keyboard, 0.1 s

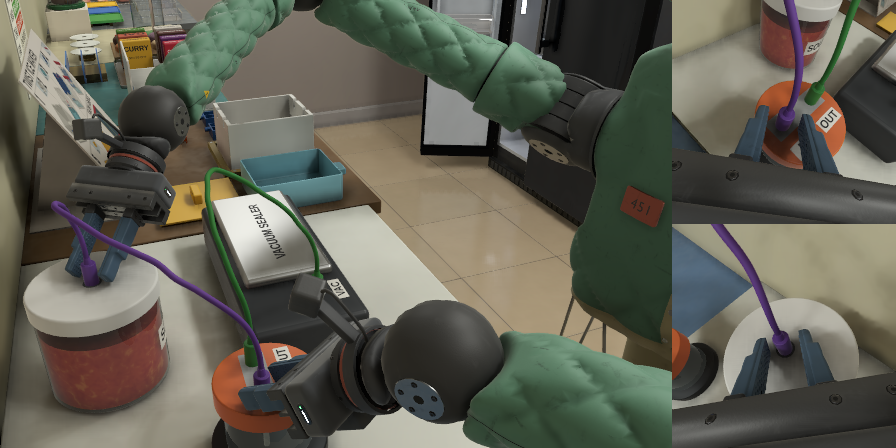R -279 387 613, -21 55 -80, -96 1 26, 32. L -68 424 461, -69 55 48, 57 1 82, 32. Camera 539, 0 48 88, 100 1 0

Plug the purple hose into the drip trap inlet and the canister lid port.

R> d1 r1 L> d1 r1
